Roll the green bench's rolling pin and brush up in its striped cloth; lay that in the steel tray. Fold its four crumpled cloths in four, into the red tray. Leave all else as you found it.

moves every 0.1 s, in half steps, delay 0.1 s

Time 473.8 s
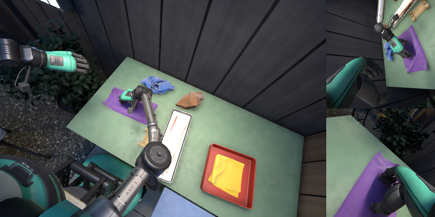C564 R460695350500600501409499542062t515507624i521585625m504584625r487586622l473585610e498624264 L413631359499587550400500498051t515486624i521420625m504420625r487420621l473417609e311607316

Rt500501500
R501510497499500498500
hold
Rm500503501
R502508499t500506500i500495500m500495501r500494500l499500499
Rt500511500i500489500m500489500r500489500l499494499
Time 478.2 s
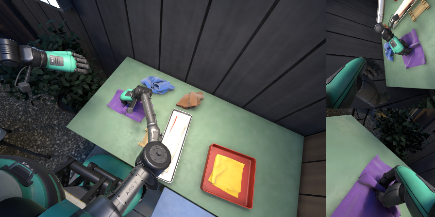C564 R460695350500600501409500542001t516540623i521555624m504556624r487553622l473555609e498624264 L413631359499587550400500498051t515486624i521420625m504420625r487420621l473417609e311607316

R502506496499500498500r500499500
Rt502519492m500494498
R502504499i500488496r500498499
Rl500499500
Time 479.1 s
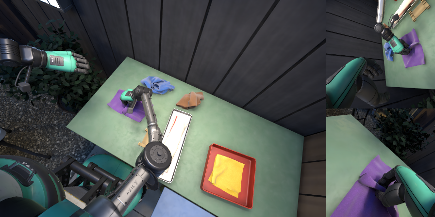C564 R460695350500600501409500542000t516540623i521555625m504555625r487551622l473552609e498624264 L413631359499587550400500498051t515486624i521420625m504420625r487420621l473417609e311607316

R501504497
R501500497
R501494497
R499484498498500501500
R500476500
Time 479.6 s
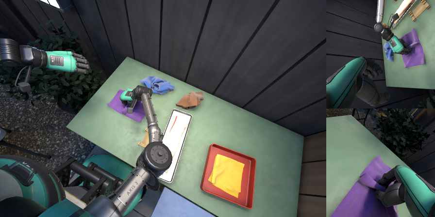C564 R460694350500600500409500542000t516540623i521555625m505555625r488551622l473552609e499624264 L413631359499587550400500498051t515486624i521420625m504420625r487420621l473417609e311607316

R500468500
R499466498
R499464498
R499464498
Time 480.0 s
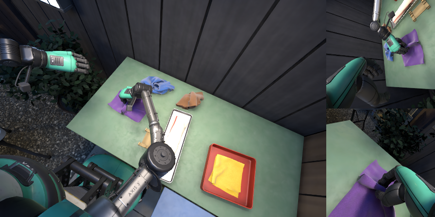C564 R460688350500600500409500542000t516540623i521555625m505555625r488551622l473552609e501622263 L413631359499587550400500498051t515486624i521420625m504420625r487420621l473417609e311607316

R501464497
R501466497
R501466497
R501464497
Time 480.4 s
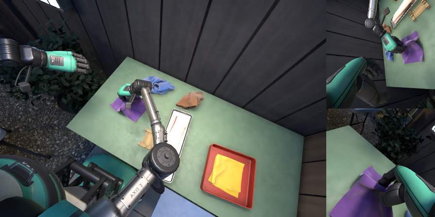C564 R460681349500600500409500542000t516540623i521555625m505555625r488551622l473552609e504619262 L413631359499587550400500498051t515486624i521420625m504420625r487420621l473417609e311607316

R499464498e513480501
R498464497498500501500
R499466496
R499464496
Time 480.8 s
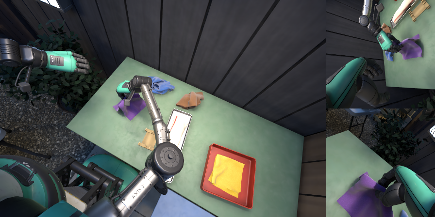C564 R460673349500600500409500542000t516540623i521555625m505555625r488551622l473552609e506616262 L413631359499587550400500498051t515486624i521420625m504420625r487420621l473417609e311607316

R499466496
R499464496500502500500
R502464496499504498500
R502464496
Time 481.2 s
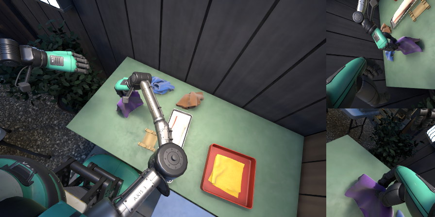C564 R460666348500600500410500543000t516540623i521555625m505555625r488551622l473552609e508613261 L413631359499587550400500498051t515486624i521420625m504420625r487420621l473417609e311607316

R501466494500502500500
R501466494500502500500
R503466493500504500500
R503464493
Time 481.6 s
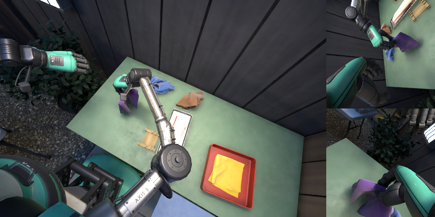C564 R460659347500600499411500545000t516540623i521555625m505555625r488551622l473552609e511610260 L413631359499587550400500498051t515486624i521420625m504420625r487420621l473417609e311607316

R501464494500502500500
R502466496500502500500e509480496
R504470495500504500500
R503474493
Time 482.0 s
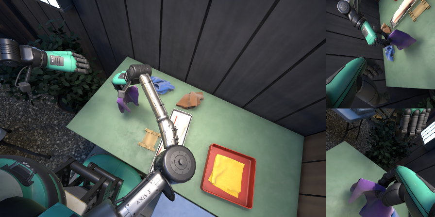C564 R461652346500600500412500547000t516540623i521555625m505555625r488551622l473552609e513607259 L413631359499587550400500498051t515486624i521420625m504420625r487420621l473417609e311607316

R501480494
R501486497
R502492499
hold
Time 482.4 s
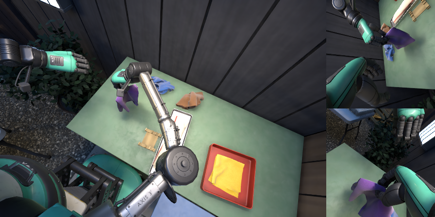C564 R461648345500600500412500548000t516540623i521555625m505555625r488551622l473552609e514605258 L413631359499587550400500498051t515486624i521420625m504420625r487420621l473417609e311607316

hold
hold
hold
hold
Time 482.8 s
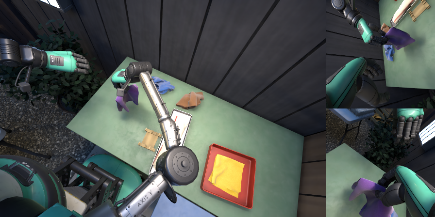C564 R461648345500600500412500548000t516540623i521555625m505555625r488551622l473552609e514605258 L413631359499587550400500498051t515486624i521420625m504420625r487420621l473417609e311607316

hold
hold
hold
hold
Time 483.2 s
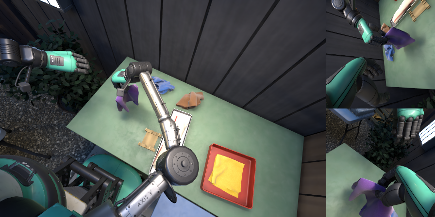C564 R461648345500600500412500548000t516540623i521555625m505555625r488551622l473552609e514605258 L413631359499587550400500498051t515486624i521420625m504420625r487420621l473417609e311607316

hold
hold
hold
hold
hold
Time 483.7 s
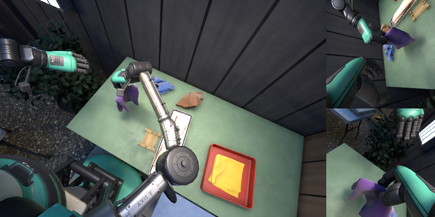C564 R461648345500600500412500548000t516540623i521555625m505555625r488551622l473552609e514605258 L413631359499587550400500498051t515486624i521420625m504420625r487420621l473417609e311607316

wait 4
R500498500500502500500
R504498492500504500500
R510494483500508500500
R519492470500512500500
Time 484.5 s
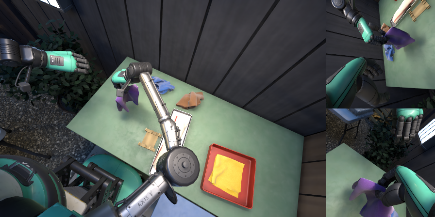C564 R462648344500600500413500549000t516540623i521555625m505555625r488551622l473552609e514605258 L413631359499587550400500498051t515486624i521420625m504420625r487420621l473417609e311607316

R525488462500516500500
R531486453500518500500
R535486448500520500500
R539488447500522500500
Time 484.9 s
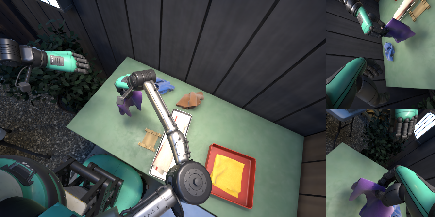C564 R467645336500600500419500559000t516540623i521555625m505555625r488551622l473552609e521604249 L413631359499587550400500498051t515486624i521420625m504420625r487420621l473417609e311607316

R542490448500524500500e534482429
R543492446498522501500
R545494448498522501500
R547496449500520500500
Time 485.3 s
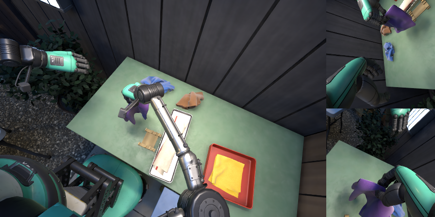C564 R476644324500600500430500571000t516540623i521555625m505555625r488551622l473552609e527601234 L413631359499587550400500498051t515486624i521420625m504420625r487420621l473417609e311607316

R550496449499520498500r500499500
R550498449497520499500
R551498451498520501500
R554498451500520500500
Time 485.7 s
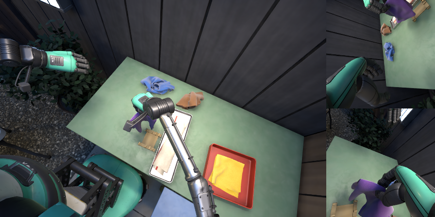C564 R486643314500600500442500581000t515540623i521555625m505555625r488550622l473552609e531599219 L413631359499587550400500498051t515486624i521420625m504420625r487420621l473417609e311607316

R556498450500520500500
R556498450500520500500
R556498450498520501500
R554498451497520499500
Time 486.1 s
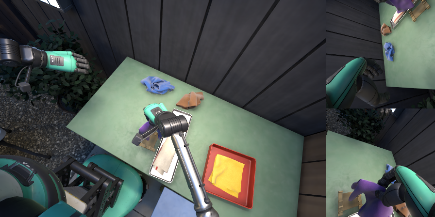C564 R497643303500600501454499589000t515540623i521555625m505555625r488550622l473552609e530594203 L413631359499587550400500498051t515486624i521420625m504420625r487420621l473417609e311607316

R557498452499520498500
R556498450500518500500
R556498450500520500500
R554498449500520500500
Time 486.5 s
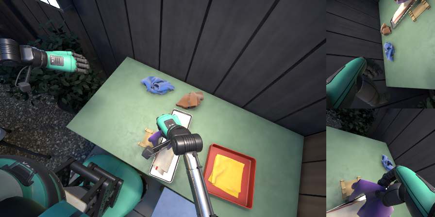C564 R509643293500600500467500594000t515540623i521555625m505555625r488550622l473552609e527589189 L413631359499587550400500498051t515486624i521420625m504420625r487420621l473417609e311607316

R554500449498520501500
R552500448498520501500
R552500448499520498500e470480453
R549500447499518498500e468484449
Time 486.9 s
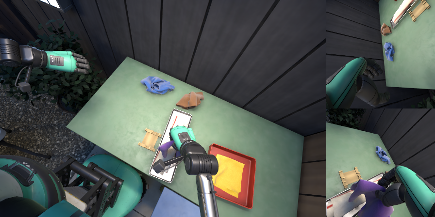C564 R520643282499600500481500598000t515540623i521555625m505555625r488550622l473552609e521583177 L413631359499587550400500498051t515486624i521420625m504420625r487420621l473417609e311607316

R549498447500516500500
R547500444500516500500
R547502441500516500500
R543504439498516501500
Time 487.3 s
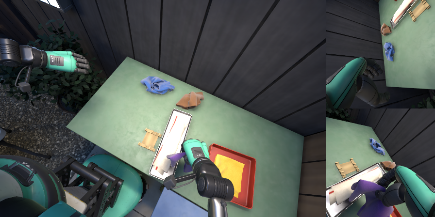C564 R530643271500600500493500600000t515540623i521555625m505555625r488550622l473552609e514579168 L413631359499587550400500498051t515486624i521420625m504420625r487420621l473417609e311607316

R543502439498516501500
R542504438499516498500
R542504438499516498500
R542506438500516500500m500493497
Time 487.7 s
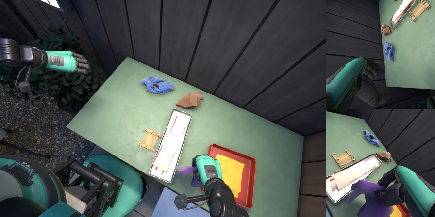C564 R539644258500600500505500600000t515540623i521555625m505555625r488550622l473552609e507575161 L413631359499587550400500498051t515486624i521420625m504420625r487420621l473417609e311607316

R541506439500514500500
R542506440500514500500
R542506440498516501500
R543508442498516501500
